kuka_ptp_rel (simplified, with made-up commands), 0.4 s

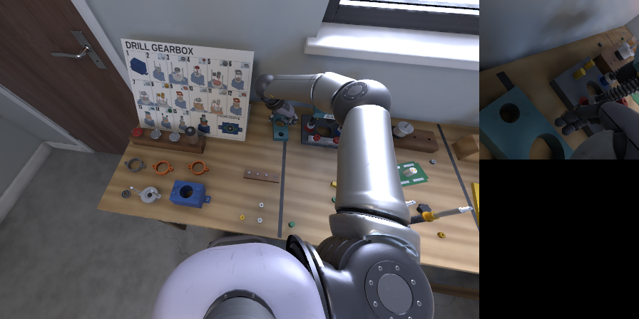R joints 98 24 49 67 90 82 -38, 566 -216 26, 4 7 -100, -15 -99 -8, 72, tips 12 -3 105, 20 81 105, 5 82 105, -8 34 56. Torso joints 812. Base. Head -6 63. Camera 115 -8 615, 45 -4 -89, -10 -99 0

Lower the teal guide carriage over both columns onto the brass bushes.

PTP_REL {A1 -0.19, A2 0.00, A3 -0.09, A4 -0.15, A5 -0.05, A6 -0.20, A7 -0.03}
GRIP(71.7)
